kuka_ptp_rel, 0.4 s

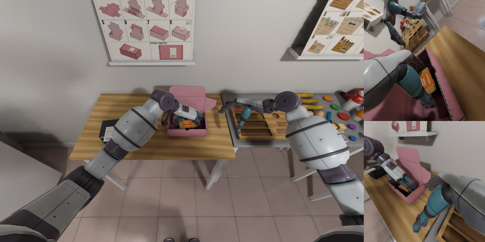R joints 24 42 -10 104 79 -69 3, 596 -242 135, -24 52 -82, 91 42 0, 119, tips 21 -14 151, 30 127 154, 6 129 155. L joints 41 20 -39 98 52 -72 -48, 640 -30 51, 22 1 -98, -9 100 -1, 112, tips 21 8 153, 30 -124 155, 6 -125 154. Torso joints 546. Base. Head 0 52. Camera 133 0 718, 62 0 -79, 0 -100 0

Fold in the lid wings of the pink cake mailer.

R: PTP_REL {A1 -1.85, A2 -0.90, A3 2.80, A4 -0.14, A5 -1.65, A6 3.77, A7 5.53}
R: GRIP(107.8)
R: SET_thumb({thumb_x -0.1, thumb_y 10.0, thumb_z 1.7})
R: SET_index({index_x 0.0, index_y -8.3, index_z 0.5})
R: SET_middle({middle_x -0.1, middle_y -6.3, middle_z 0.0})
L: GRIP(119.0)
L: SET_thumb({thumb_x -0.8, thumb_y 5.0, thumb_z -1.1})
L: SET_index({index_x -0.1, index_y -4.9, index_z -1.0})
L: SET_middle({middle_x 0.0, middle_y -6.0, middle_z 0.0})
